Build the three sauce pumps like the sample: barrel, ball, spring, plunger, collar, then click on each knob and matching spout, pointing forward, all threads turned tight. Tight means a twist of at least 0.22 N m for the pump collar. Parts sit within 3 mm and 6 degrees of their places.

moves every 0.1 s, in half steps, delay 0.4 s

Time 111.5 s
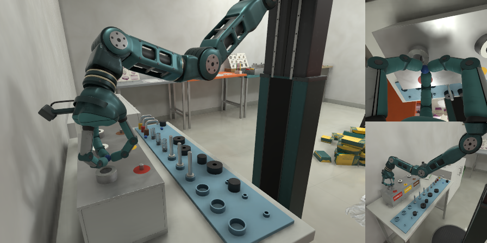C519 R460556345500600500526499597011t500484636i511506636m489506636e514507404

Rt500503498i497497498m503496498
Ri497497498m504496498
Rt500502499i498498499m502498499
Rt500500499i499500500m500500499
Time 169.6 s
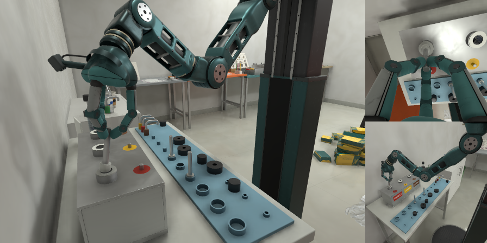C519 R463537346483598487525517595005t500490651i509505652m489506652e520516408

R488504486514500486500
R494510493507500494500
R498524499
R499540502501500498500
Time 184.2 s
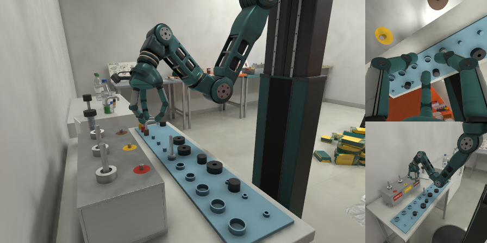C519 R476550406499600500559501580034t500474652i522513652m478513652e537536439

R521522522500504500500
R511512511
R505504504
hold
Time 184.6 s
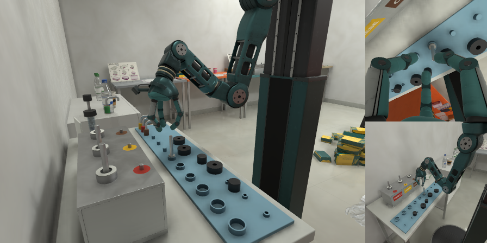C519 R486560416500600500564500577034t500474652i522513652m478513652e550540445

hold
R500520500t500502500i498499500m501499500
R500538500t500504500i496498500m503498500
R500544500
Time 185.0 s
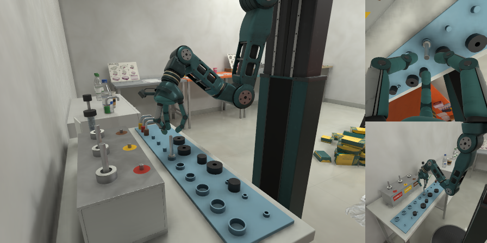C519 R488562418500600500565500576034t500474652i522513652m478513652e553541445

R500534500t500504500i496498500m503498500
R500522500t500504500i496498500m503498500
Ri496498500m503498500
Rt500504500i496498500m503498500
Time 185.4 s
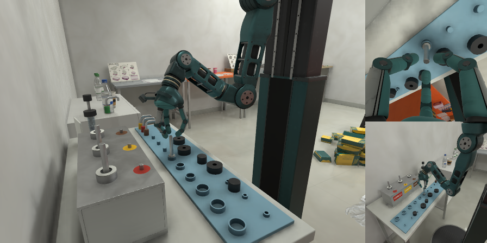C519 R488568418500600500565500576028t500478652i519511652m480511652e556541446

Rt500504500i496498500m503498500
Ri496498500m503498500
Rt500504500i496498500m503498500
Rt500504500i496498500m503498500
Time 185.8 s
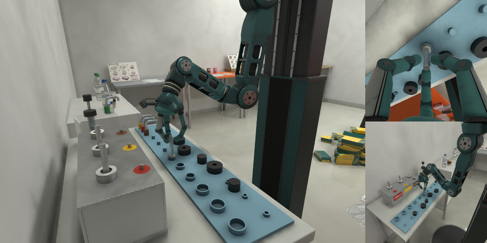C519 R488571418500600500565500576019t500482652i515508652m484509652e557541447

Rt500504500i496497500m504498500
Rt500499500i500500499m504498500
Rt500506497i490494494m509495495
R500498500t500515492i481489487m518490488
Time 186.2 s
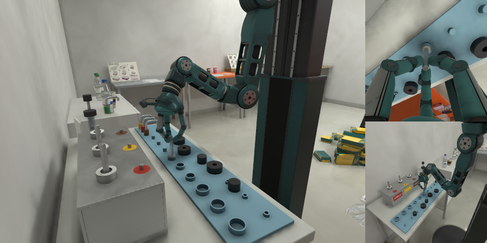C519 R488571418500600500565500576010t500487652i511506653m487508652e557541447

R500484500t500516492i480489487m517490488
R498464499t500514492i482490488m516491489
R490444498499500502500
R481428494498500504500t500515492i482489488m517490489
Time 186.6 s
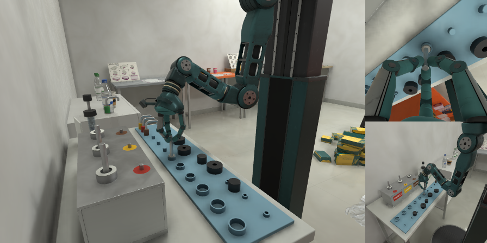C519 R488571418500600500565500576007t500488652i509505652m489506652e557541447

R467416491497500507500t500517490i479487485m519489486
R453412487497500507500t500518489i477486483m521487484
R442416484497500507500t500519488i476485481m522487483
R432424482497500507500i476485482
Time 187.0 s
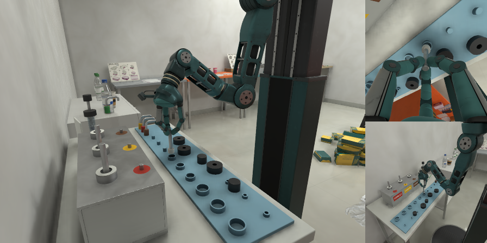C519 R486560418498600499565502576006t500488652i509505652m490506651e551540445

R422436478496500509500i476485482
R417444476496500509500
R411454474496500509500
R407460474496500509500
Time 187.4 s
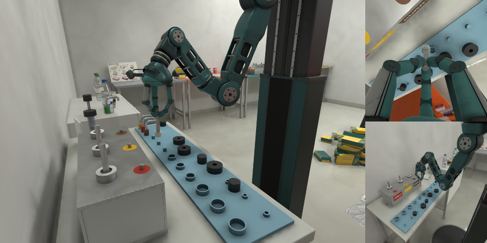C519 R475543415492600497565507576005t500489651i509505652m490506651e534535441

R407474474496500509500
R410488476498500510500
R420500478498500510500i477485482m522487484
R433506483497500507500i477485482m522487484
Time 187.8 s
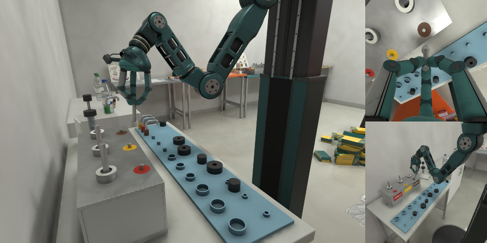C519 R456533409487599494564513576005t500489651i509505652m490506651e519527437

R452508486497500507500i477485482m522487484
R466508492i477485482m522487484
R483506495i477485482m522487484
Ri477485482m522487484
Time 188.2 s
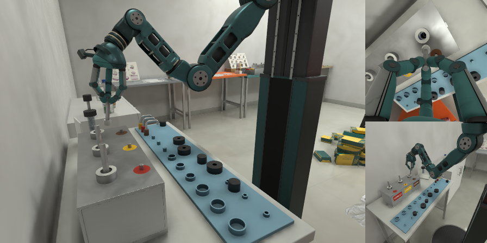C519 R440532405482598493563517575005t500489651i509505652m490506651e511520435

Ri477485482m522487484
Ri477485482m522487484
Ri477484482m522487484
R502508501501500503500i477484482m522486484
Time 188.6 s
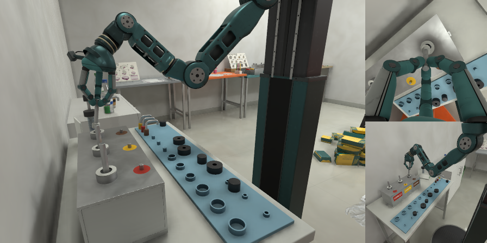C519 R435533404480598492563519575005t500489651i509505652m490506651e510519435

R504514500i477484482m522486484
R504516500i477484482m522486484
R504512500i477484482m522486484
R506508502i477484482m522486484
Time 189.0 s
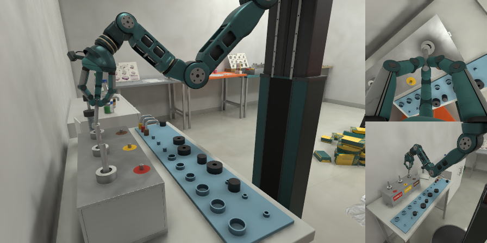C519 R435534404479597492563520575005t500489651i509505652m490506651e510519435

R507502503i477484482m522486484
R497500501504500491500i477484482m522486484
R484500496507500479500i477484482m522486484
R476500490510500472500i477484482m522486484
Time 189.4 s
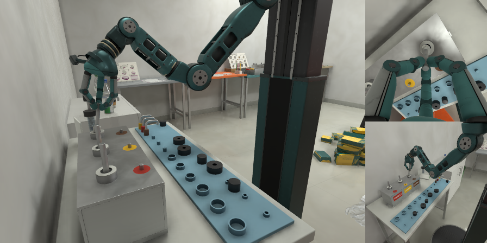C519 R436537404478597493563520575005t500489651i509505652m490506651e512521435

R476502490509500473500i477484482m522486484
R483504493508500482500i477484482m522486484
R493510497504500491500t500517490i480485485m519488486
R498526499t500514492i483487488m516489489
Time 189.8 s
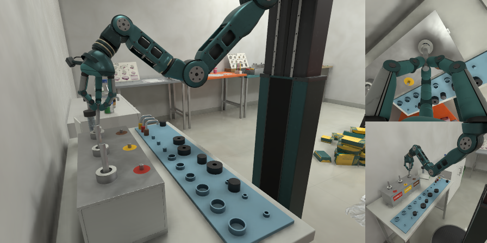C519 R434537403490599497565509576005t500489651i509505652m490506651e506515433

R498540499t500516491i481486486m518488487
R500554500t500518489i479484483m520487485
R500556500t500519488i478484482m522486484
R502544501i478484482m521486484
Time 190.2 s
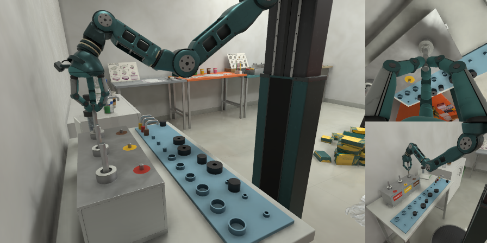C519 R432537402498600500565501576005t500489651i509505652m490506651e501509431

R502528501t500519489i478484483m521486484
R502508501i478484483m521486484
R502496501i478484483m521486484
R500496500i478484483m521486485
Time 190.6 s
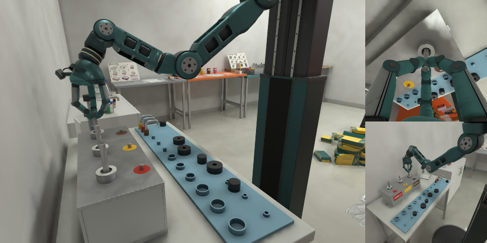C519 R432544402498600500565501576005t500489651i508505651m490506651e503511432

Rt500517490i481485485m518488487
Rt500514493i485487490m514490491
Ri485487490m514490491
Ri485487489m514490490
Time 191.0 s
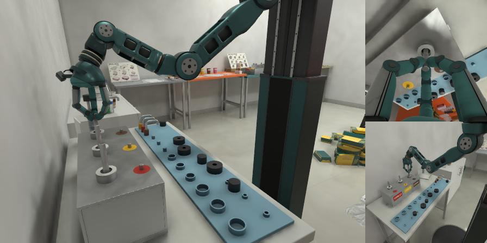C519 R432544402499600500565500576005t500489651i508505651m490506651e503511432

Ri485487488m515489490
Rt500507497i492493495m508494496
Rt500500499i500500501m501500500
Rt500499500i501500500m499500500
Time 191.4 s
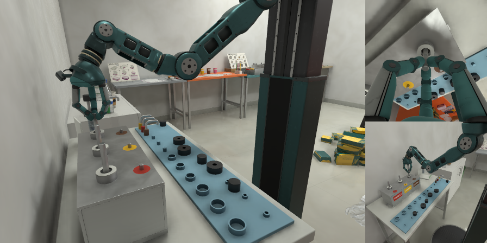C519 R432544402499600500565501576006t500488652i509505652m489506651e503511432

Rt500499500i501501500m499501500
Rt500499499i501501499m498501499
Rt500498499i502501499m498501499
Rt500491500i510506500m492504500
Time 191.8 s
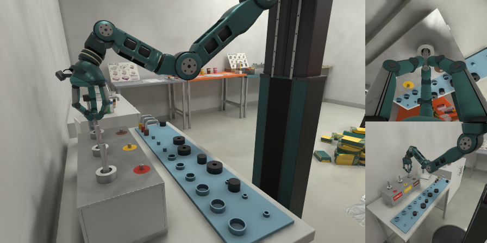C519 R432544402499600500565501576010t500486652i511506653m488507652e503511432

Rt500490501m492505501
hold
hold
Ri502501500
hold
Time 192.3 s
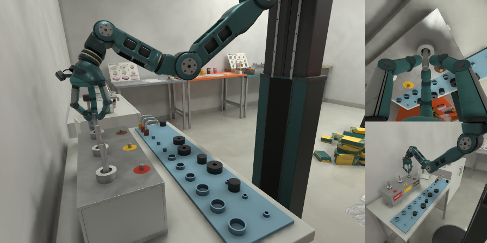C519 R432544402499600500565501576025t500478652i518510652m482511652e503511432

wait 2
R506472502500498500500t500494500i505503500m495503500
R513448505500494500500t500488500i510506500m490506500
R533446514500490500500t500484500i514508500m486508500
R557468524501486498500t500486500i513508500m487508500
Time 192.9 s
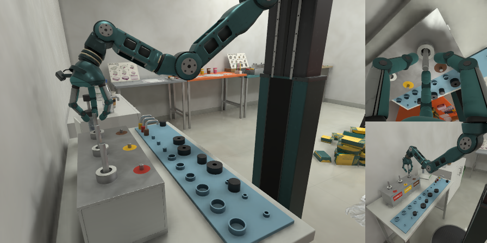C519 R432544402499600500565501576033t500476652i521512652m479512652e503511432

R581498534501484498500
R594520539501482498500t500496500
R602534540501480498500
R602536540501480498500
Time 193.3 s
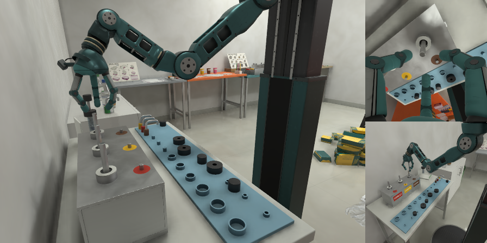C519 R438535405499600500560501580063t500459652i535520653m466520652e504512433

R602540540501480498500
R600542542501482498500
R598550541501482498500
R592560538502480496500
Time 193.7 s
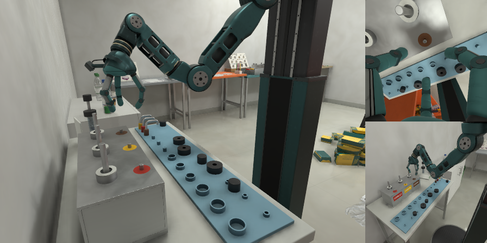C519 R458540413498600500549501587072t500455652i539522652m462522652e517525439

R582574532502480496500
R572584530499480497500
R565590527499480497500
R557588524500482500500
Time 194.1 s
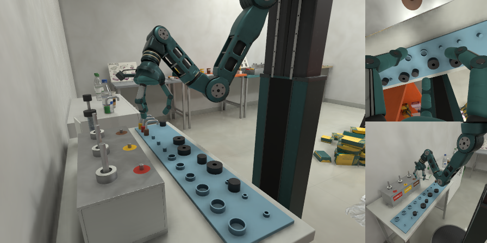C519 R478550421499600500536500593073t500455652i539522652m462522652e534535444

R551580519500484500500
R543568516500486500500
R531550513501490498500
R522536509501494498500
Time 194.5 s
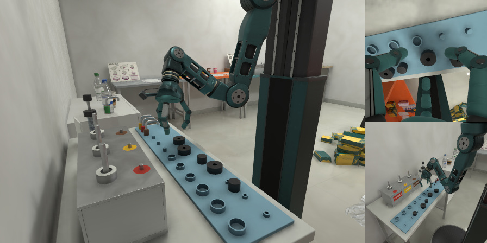C519 R491567427500600500523500597073t500455652i539522652m462522652e554541448

R511520505502496501500
R506508502
R500500500500500500500
hold
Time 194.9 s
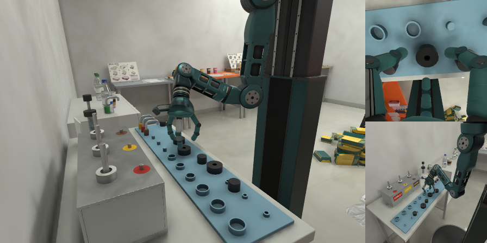C519 R499578429500600500516500599073t500455652i539522652m462522652e564542449

R500502500t500503500i498499500m502499500
R499516502t500505500i496498500m504498500
R499532502t500505500i496498500
R499536502t500505500i496498500m504498500
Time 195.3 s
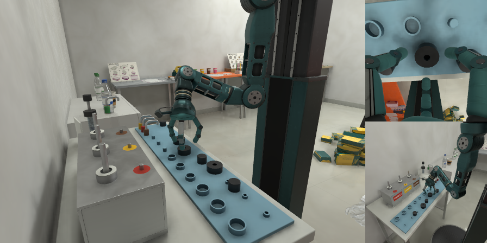C519 R499580430500600500515500599073t500455652i539522652m462522652e565542449

R500530500t500505500i496498500m504498500
R500518500t500505500i496497500m504498500
Rt500505500i496497500m504498500
Rt500505500i496497500m504498500
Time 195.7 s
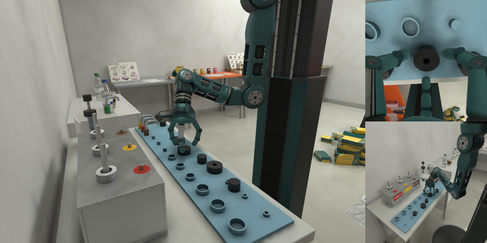C519 R499585430500600500515500599063t500461652i535520652m465520652e566542449

Rt500505500i496498500m504498500
Rt500505500i496498500m504498500
Rt500501500i498499500m501499500
Rt500505498i492496498m507496498
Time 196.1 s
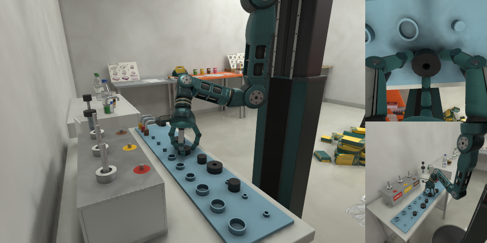C519 R499587430500600500515500599052t500467652i530517652m470517652e566542449

Rt500511496i486492495m514492495
R499496497t500514495i483490493m517490493
R495480485t500513495
R489460469500502500500
R479446446
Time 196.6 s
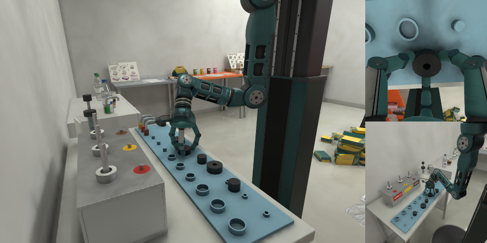C519 R499587430500600500515500599047t500470652i528516653m472516652e567542449

R470442427500502500500
R464442414500504500500
R463444411
R465446412499504502500
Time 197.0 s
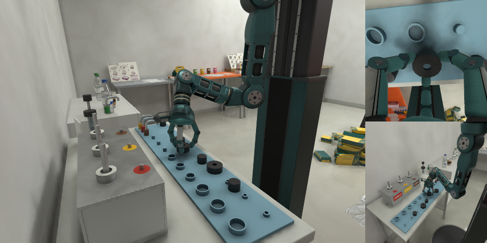C519 R497580424500600500516500599046t500471652i528516652m472516652e562542448

R466446410
R466446410498504499500
R463446411498504499500
R463446411
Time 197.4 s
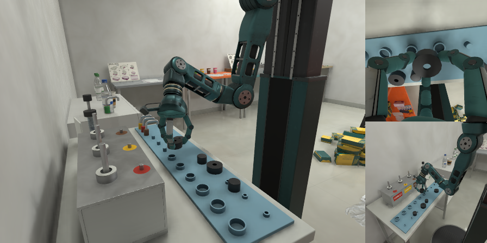C519 R490568406500600501518499598046t500471652i528516652m472516652e549540443

R465446412499502502500
R465444412499504502500
R465444412499504502500
R465444412500504500500
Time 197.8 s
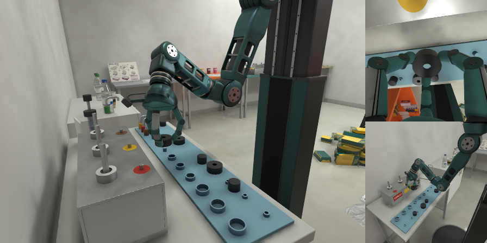C519 R482557388500600500521500598046t500471652i528516652m472516652e535534432

R465446412500504500500
R465446412
R466450416499502502500
R470454427499502502500
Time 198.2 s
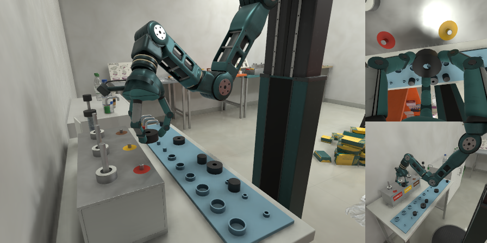C519 R475546369500600501523499597046t500471652i528516652m472516652e524524418

R476462438
R482472454497502501500
R487480469
R494488484
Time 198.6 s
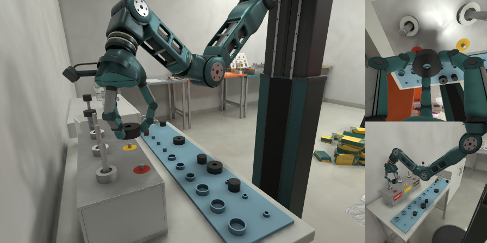C519 R468536352500600501525499597046t500471652i528516652m472516652e516511406

R498494495
hold
R500500500
R496504498
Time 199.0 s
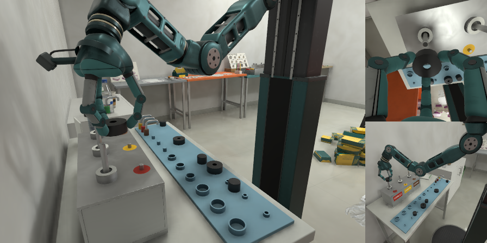C519 R466531345499600500526500597046t500471652i528516652m472516652e514504401

R476518494
R459532489501502503500
R467538491
R486534496
R500528500
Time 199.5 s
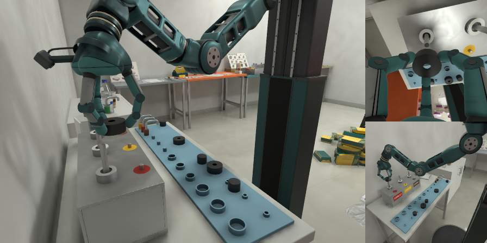C519 R465532344499600500526500597046t500471652i528516652m472516652e513503401

R502522501
R500520500
R500526500
R500536500
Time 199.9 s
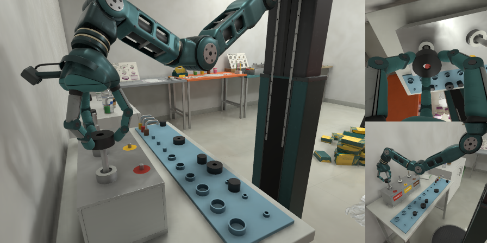C519 R459539343498600501527500596046t500471652i528516652m472516652e512502401

R500546500
R500544500
R500536500
R500528500
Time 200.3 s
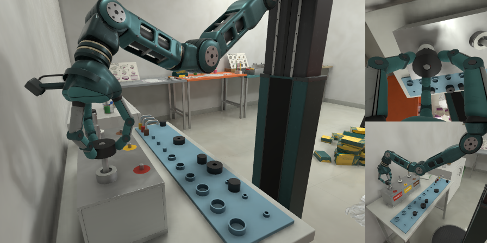C519 R459544343498600501527500596046t500471652i528516652m472516652e513504402

R500520500500504500500
R500510500500532500500
R501504498500558500500
R501502498499548502500
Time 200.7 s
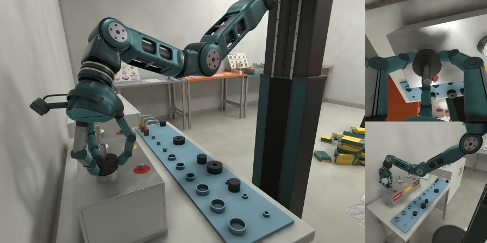C519 R459552343498600501527500596046t500471652i528516652m472516652e514506403

hold
R501502498500504500500
hold
Rt500509497i487493495m512494496
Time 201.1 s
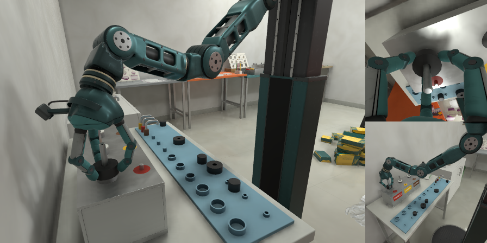C519 R459554343498600501550500587046t500470652i528516652m472516652e517508402

R502502501t500503499i495497499m504498499
R503502503500502500500t500499500i501500500m499500500
R504502506501502498500t500499500
R505502509t500499500i501501500m498501500
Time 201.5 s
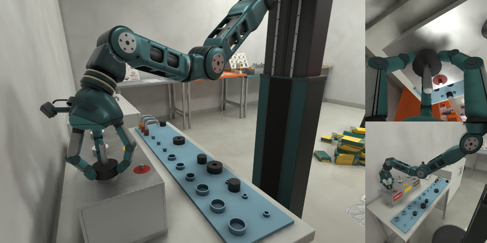C519 R459554343498600501553500585046t500470652i528516652m472516652e517508402

R505502513503502499500t500499500i502501500m498501500
R508502518503504497500t500496499i505503500m495503500
R512500524504506495500t500490499i509505500m490506500
R511502531504506495500t500485499i513507500m486508501
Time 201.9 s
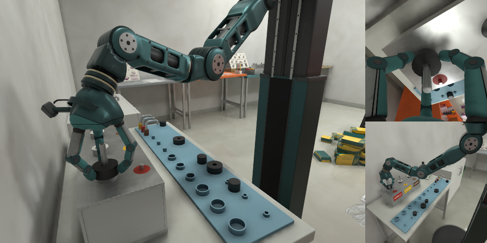C519 R460554343499600501554500584050t500467652i529517653m472516652e517509403

R512502533504506495500t500482499i515509500m484509501
R510502534506506496500t500481498i515509500m484509500
R499500543504510495500t500486498m490506499
R493500549503512497500
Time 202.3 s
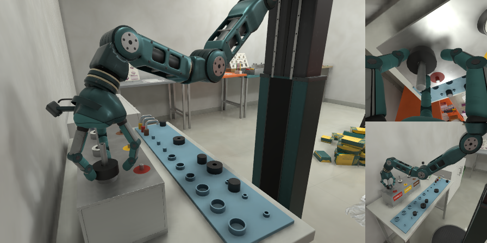C519 R462554346501600502556498583070t500453652i536521653m464521652e518511404

R503498551t500500501
R522500546500502500500t500504501
R540500530500496500500t500507502
R554500512500490500500t500510502
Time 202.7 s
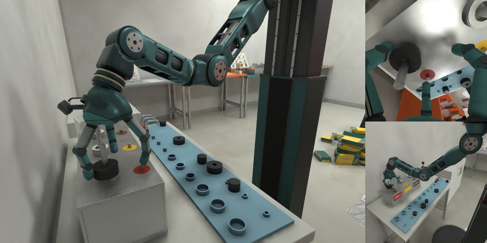C519 R463554354504600505561494579111t500429650i552530653m448530652e519515408

R558500481501484498500t500510502
R556502454501480498500t500506501
R530502437501482498500
R503502434501486498500t500493500
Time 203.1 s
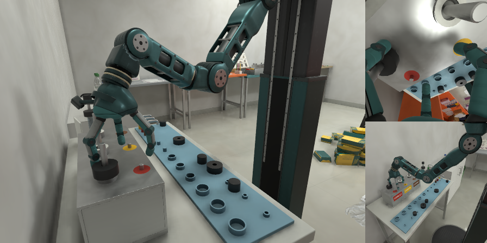C519 R466554363503600505563494578111t500431651i553530653m447531652e524521413

R470502446500494500500t500492500
R451500467500502500500t500491499
R442498493500510500500t500493499
R441498516499516502500
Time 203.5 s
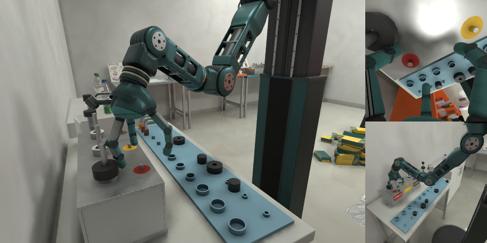C519 R475554356503600505554494584101t500446653i553530653m447531652e526520409

R454498537499516502500t500502500
R473498549499514502500t500506501
R500498552t500508501
R524500547t500508501
